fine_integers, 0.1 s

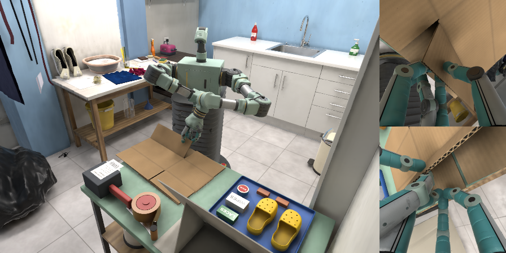R 493 69 829, 69 -3 -73, -73 2 -69, 0, tips 0 -6 147, 7 4 147, -6 5 148. L 534 51 853, 23 -38 -89, 82 -42 39, 3, tips 0 9 146, 12 -7 143, 0 -6 145. Base. Camera 1539 356 1544, -83 -23 -50, -28 96 1
49300,6877,82868,-17537,18157,-7292,0,0,-647,14656,674,436,14718,-610,461,14758,53383,5054,85261,23157,13460,161,328,0,883,14644,1186,-692,14297,-34,-636,14489,0,0,0

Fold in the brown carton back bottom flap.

51608,6847,80918,-17254,18856,-7243,58,0,-288,14450,106,0,14364,7,16,14387,53118,5169,85043,23157,13396,273,0,0,-455,13941,516,-318,13914,855,496,13604,3,22,0
